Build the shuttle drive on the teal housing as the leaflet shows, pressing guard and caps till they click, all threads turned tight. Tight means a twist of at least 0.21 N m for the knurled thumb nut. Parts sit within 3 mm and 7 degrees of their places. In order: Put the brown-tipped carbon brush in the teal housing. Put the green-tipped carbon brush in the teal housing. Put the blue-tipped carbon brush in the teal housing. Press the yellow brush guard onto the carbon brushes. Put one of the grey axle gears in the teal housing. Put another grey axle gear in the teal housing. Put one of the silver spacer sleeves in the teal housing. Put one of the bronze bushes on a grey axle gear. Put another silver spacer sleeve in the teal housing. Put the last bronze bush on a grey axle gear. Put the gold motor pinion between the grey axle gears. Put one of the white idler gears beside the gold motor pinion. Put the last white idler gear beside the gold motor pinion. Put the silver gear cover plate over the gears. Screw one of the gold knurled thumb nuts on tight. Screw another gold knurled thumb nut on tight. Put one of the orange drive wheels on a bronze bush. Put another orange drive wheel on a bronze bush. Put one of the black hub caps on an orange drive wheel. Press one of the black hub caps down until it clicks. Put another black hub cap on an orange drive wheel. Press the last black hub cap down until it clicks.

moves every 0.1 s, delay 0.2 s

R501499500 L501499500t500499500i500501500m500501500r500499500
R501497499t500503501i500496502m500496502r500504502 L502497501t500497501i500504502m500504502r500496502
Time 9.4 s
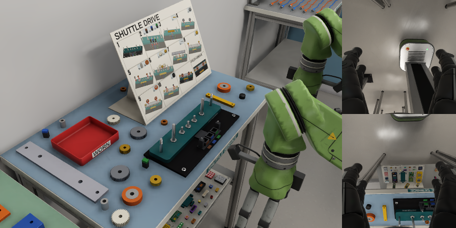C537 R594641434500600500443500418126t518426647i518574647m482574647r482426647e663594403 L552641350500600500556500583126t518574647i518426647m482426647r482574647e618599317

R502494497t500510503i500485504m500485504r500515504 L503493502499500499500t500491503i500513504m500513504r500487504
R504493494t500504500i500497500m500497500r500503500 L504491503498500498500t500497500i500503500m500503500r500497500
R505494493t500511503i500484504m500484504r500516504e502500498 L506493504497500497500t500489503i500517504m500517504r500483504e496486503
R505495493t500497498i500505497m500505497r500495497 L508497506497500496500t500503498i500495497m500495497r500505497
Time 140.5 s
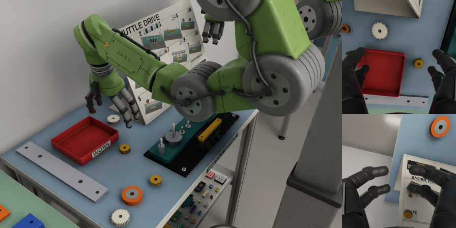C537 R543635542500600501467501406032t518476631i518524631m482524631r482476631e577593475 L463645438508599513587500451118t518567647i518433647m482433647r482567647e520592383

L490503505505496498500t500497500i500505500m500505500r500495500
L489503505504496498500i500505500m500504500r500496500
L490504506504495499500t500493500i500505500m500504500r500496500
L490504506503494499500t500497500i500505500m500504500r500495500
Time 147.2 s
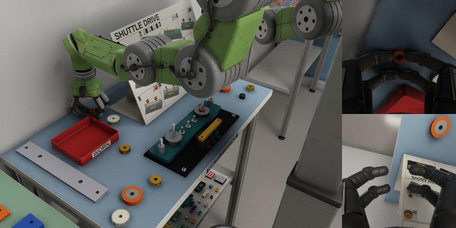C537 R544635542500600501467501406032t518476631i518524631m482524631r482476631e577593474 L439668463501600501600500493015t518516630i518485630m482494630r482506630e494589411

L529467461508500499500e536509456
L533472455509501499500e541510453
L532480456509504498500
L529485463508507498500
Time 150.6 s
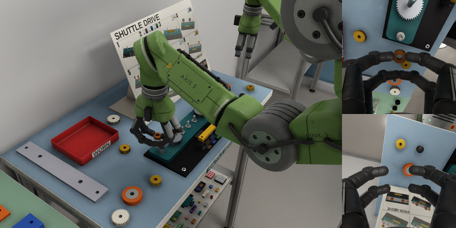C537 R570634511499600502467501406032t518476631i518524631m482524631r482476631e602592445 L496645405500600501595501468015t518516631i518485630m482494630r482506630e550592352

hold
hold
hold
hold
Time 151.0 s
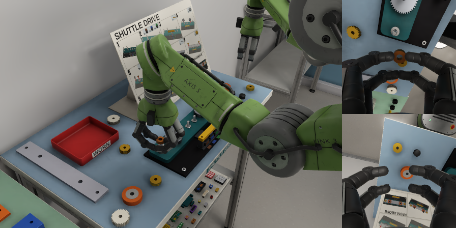C537 R570635510500600501467501406032t518476631i518524631m482524631r482476631e604592443 L497646403500600500595500468015t518516631i518485630m482494630r482506630e552592349

hold
hold
hold
hold
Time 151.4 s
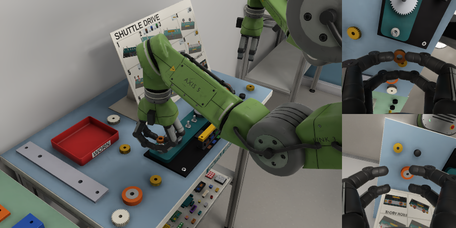C537 R571635510500600501467501406032t518476631i518524631m482524631r482476631e604592443 L497646403500600500595500468015t518516631i518485630m482494630r482506630e552592349

hold
L503494504
L507489511
L514488527
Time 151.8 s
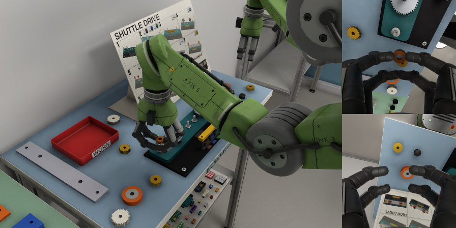C537 R570635510500600501467501406032t518476631i518524631m482524631r482476631e604592443 L497646403500600500595500468015t518516631i518485630m482494630r482506630e552592349

L518492541e490496520
L519498545e490499523
L516505537e493502520
L511509522
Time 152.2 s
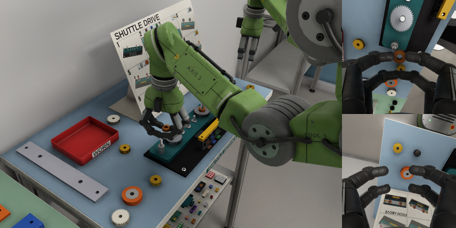C537 R571635509500600501467501406032t518476631i518524631m482524631r482476631e604592443 L501642413500600500595500468015t518516631i518485630m482494630r482506630e549590354

L505511508
L502507500
hold
hold
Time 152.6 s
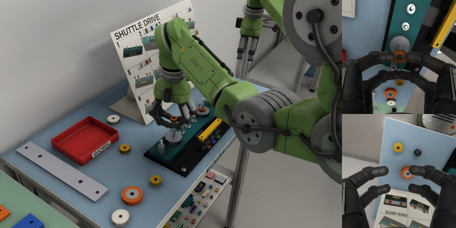C537 R570635510500600501467501406032t518476631i518524631m482524631r482476631e604593443 L506646424500600499595500468015t518516631i518485630m482494630r482506630e547591360

hold
L500500499
hold
L500500498
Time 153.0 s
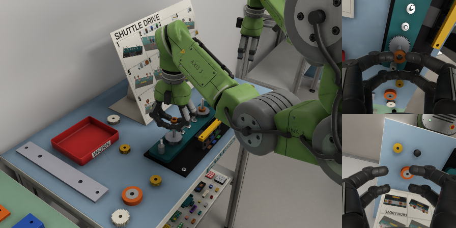C537 R571635510500600501467501406032t518476631i518524631m482524631r482476631e604593443 L506646424500600500595500468015t518516631i518485630m482494630r482506630e547591360

L500500496501500500500
L500501496
L500502497
L501504498
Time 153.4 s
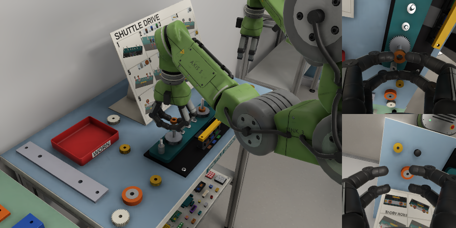C537 R571635510500600501467501406032t518476631i518524631m482524631r482476631e604593443 L506646424500600501595500468015t518516631i518485630m482494630r482506630e548592359

L501506499
L501511499
L500516499
L500521499
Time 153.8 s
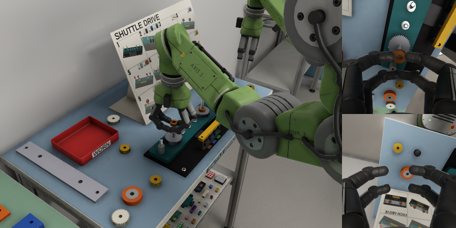C537 R571635510500600501467501406032t518476631i518524631m482524631r482476631e604593443 L506648423500600501595500468015t518516631i518485630m482494630r482506630e548592359

L500522499
L501518499
L501510499
hold
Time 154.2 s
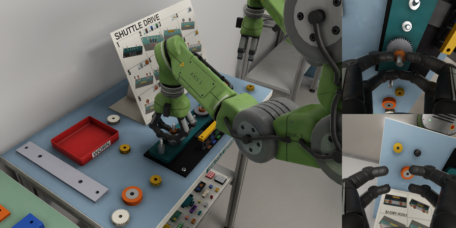C537 R571635510500600501467501406032t518476631i518524631m482524631r482476631e604593443 L506656424500600501595500468015t518516631i518485630m482494630r482506630e548595359

L500500499
hold
hold
hold
Rt500498502i500502502m500502502r500498502
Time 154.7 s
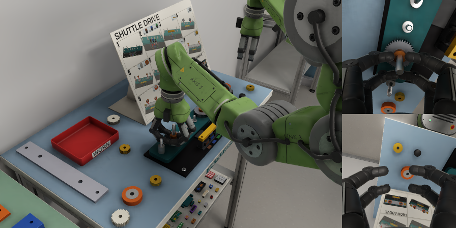C537 R571635510500600501467501406032t518476631i518524631m482524631r482476631e604593443 L506659424500600501595500468015t518516631i518485630m482494630r482506630e548596358

Rt500488510i500513510m500512510r500487510
Rt500475515i500531516m500530516r500469516
Rt500460513i500538514m500538514r500462514
Rt500463505i500532506m500532506r500468506
Ri500521500m500522500r500479500
Ri500510498
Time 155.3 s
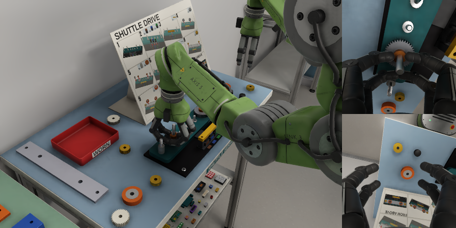C537 R571635510500600501467501406088t518449647i518553647m482552647r482447647e604593443 L506659424500600501595500468015t518516631i518485630m482494630r482506630e548596358

Rr500495499 Lm500508495
Lm500507495r500492495
R498498497t501501500m500499500r500501500 Lt500496498i500506497m500504497r500496497
R494495492 L501500499t500500499i500501500m500499500r500501500
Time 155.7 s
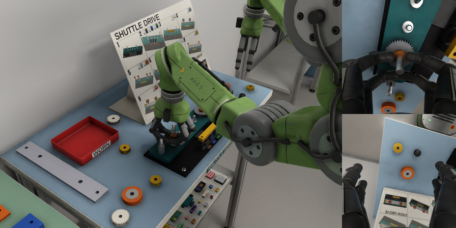C537 R571635510500600501467501406126t518426647i518573647m482574647r482426647e604593443 L506659424500600501595500468015t518516631i518485630m482494630r482506630e548596358

R487494485500499500500t500502500i500499500m500498500 L500501499t500501500i500499500m500498500r500503500
R479496477500498500500t500505501i500493502m500493502r500506502 Lt500502500i500499500m500497500r500503500
R472499473500497500500t500502500i500498500m500499500r500501500 Lt500502500i500498500m500497500r500503500
R470502471500497500500t500504500i500496500m500497499r500503499 Lt500503500i500497500m500497500r500503500
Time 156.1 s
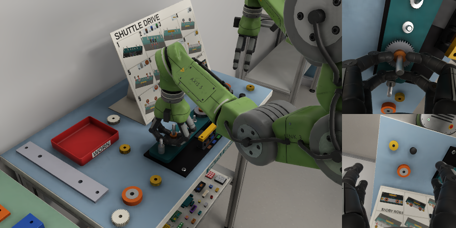C537 R567633506500600501468501405126t519428647i518573647m482572647r482428647e604592441 L506659424500600501595500468018t518518631i518484631m482492630r482508630e548596358

R470502471i500497499 L501496499t500509502i500491500m500487501r500512501
R471503471499498500500t500503499m500497499r500503499 L501489499t500511501i500487500m500486501r500515501
R472504471499497500500t500503500i500496500m500496500r500504500 L497479493t500506501i500492500
R471505470500497501500t500503500i500496500m500496500r500505500 L490471482t500499499i500499500r500506500
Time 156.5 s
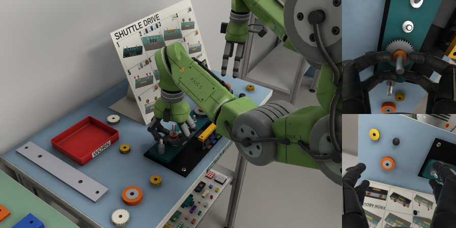C537 R555634494500600502471502404118t519433647i518567647m482568647r482432647e603591437 L506658423500600501595500468030t518524632i518478631m482484630r482515630e548596358

R471505470500498501500t500503500i500496500m500496500r500505500 L482471468t500496499i500503500
R471504471500498501500t500503500i500496500m500496500r500504500 L474479455
R471504471499497501500t500507500i500496500m500496500r500504500 L468487446i500502500
R470505471499497501500t500503500i500496500m500496500r500504500 L465492443
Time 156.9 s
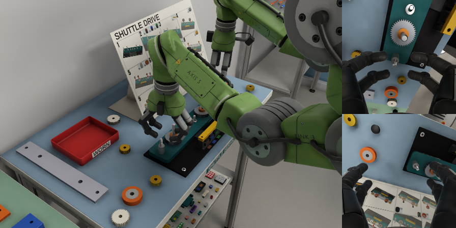C537 R543636483500600502474502403109t519437647i518562647m482563647r482438647e602591435 L501648415500600502595501468035t518525631i518474631m482476631r482524631e549593355

R471506471500497500500t500506500i500496500m500496500r500504500 L465494443
R471506472500498500500t500501500i500496500m500496500r500504500 L465494443
R471505471500498501500t500506500i500496500m500496500r500504500 L467494444
R471505472500498501500t500507500i500496500m500496500r500505500 L469495447498500501500
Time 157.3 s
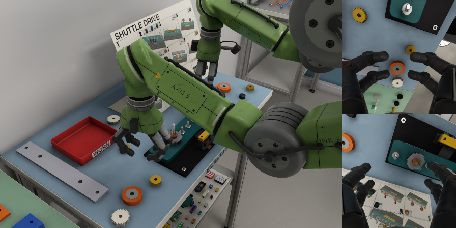C537 R531639471501600502479502402098t519443647i518557647m482558647r482442647e598591434 L487645392501600502595500468033t518524631i518476630m482476631r482524631e550592349

R472506471499497501500t500509500i500496500m500496500r500505500 L473498453
R501499499500500500500i500495500m500496500r500505500 L502499499500500500500
Rt500499500i500495500m500495500r500505500 L502499499
Rt500498500i500495500m500495500r500505500
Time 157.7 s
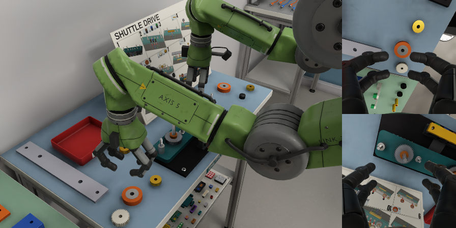C537 R525640465500600502480502402085t519452647i518553647m482553647r482448647e595591434 L480644381501600502595500468032t518524631i518476630m482476631r482524631e549592348

Rt500499500m500495500r500503500
R500500499t500502500m500497500 L501500499
Ri500495500m500496500r500505500 L501500499
R500499498i500497500m500498500r500503500 L500499498
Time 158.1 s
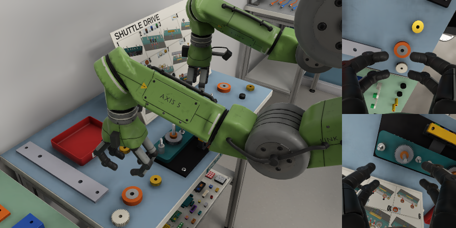C537 R525640465500600502480502402081t519451647i518548647m482548647r482453647e594591434 L481643381500600502595500468032t518524631i518476630m482476631r482524631e549592348

R497495496t500506500i500493500m500493500r500507500 L498495498
R492493491500499501500t500511500i500489500m500488500r500511500 L492492496
R480495482500498501500t500510500i500488500m500488500r500512500 L480492492e483500506
R470500472499498500500t500510500i500489500m500489500r500511500 L468495488499500500500
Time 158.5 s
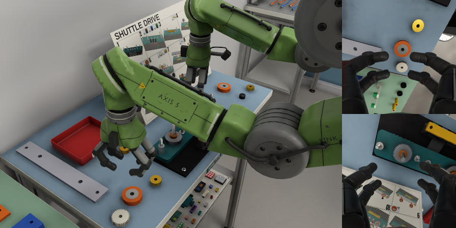C537 R524639464501600502480502402071t519456647i518542647m482543647r482458647e594590434 L480642381501600502595500468032t518524631i518476630m482476631r482524631e549591348

R461504465499497500500t500505500i500495500m500495500r500505500 L461499485
R456508461499496500500t500505500i500497500m500496500r500503500 L460503484498500501500
R455511459500496500500t500502499i500497499m500497499r500503499 L467507486
R456512459500497501500t500506499i500490498m500490498r500510498 L476509490
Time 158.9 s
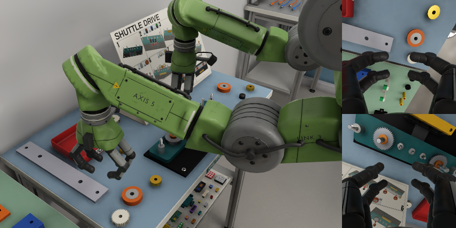C537 R511639452501600501483501401049t518467647i518531647m482531647r482469647e586589433 L467641376501600501595499468032t518524631i518476630m482476631r482524631e539591350

R458512460499497502500t500502500i500497500m500497500r500503500 L488508494
R459513461499497502500t500506499i500493499m500493499r500507499 L496506497
R461514463499497501500t500499500i500505501m500505501r500495501 L500504499
R465515468499497501500 L501501500
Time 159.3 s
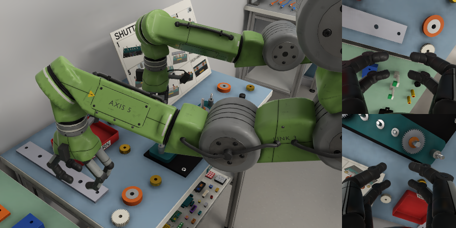C537 R492645435501600501488501401038t518471646i518525646m482525646r482475646e571587430 L457645372501600500595499468032t518524631i518476630m482476631r482524631e531592351

R471515474499497502500
R479515481m500502500
R488512489500499502500 L502499501
R495509495
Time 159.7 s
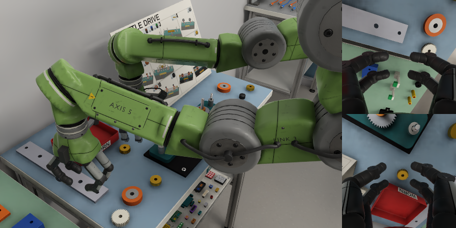C537 R479651422501600500492500400043t518470646i518529647m482529647r482471647e556584425 L457646372500600500595500468032t518524631i518476630m482476631r482524631e531592351

hold
hold
hold
hold
